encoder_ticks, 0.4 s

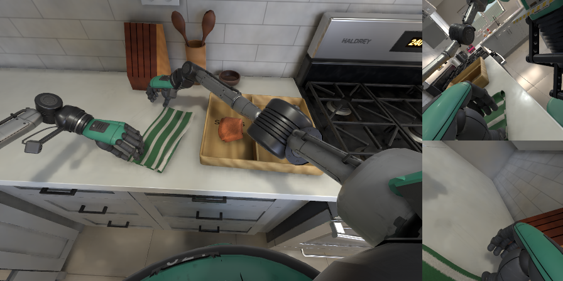R joints 64 1 -46 36 78 -43 -49, 674 56 953, 18 27 -94, 54 78 33, 34, tips 11 20 125, 21 69 125, 4 68 125, -12 69 122, -28 71 109. L joints 60 49 -69 81 127 -80 -92, 428 147 953, -12 -30 -94, 35 88 -33, 31, tips 16 -22 125, 21 -68 126, 4 -69 125, -12 -69 121, -28 -70 109. Torso joints 337. Base. Camera 95 -18 1388, 61 -15 -78, -23 -97 1
2772,2059,1522,2461,2939,1558,1495,34,11,20,125,21,69,125,4,68,125,-12,69,122,-28,71,109,2732,2611,1262,2972,3496,1139,998,31,16,-22,125,21,-68,126,4,-69,125,-12,-69,121,-28,-70,109,337,0,0,2048

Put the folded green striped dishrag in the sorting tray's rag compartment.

2785,2153,1461,2622,2864,1412,1653,29,14,24,125,21,69,125,4,68,125,-12,69,122,-27,71,109,2792,2589,1231,3075,3384,1157,1114,29,15,-25,124,21,-68,125,4,-69,125,-12,-69,121,-27,-70,109,337,0,0,2048
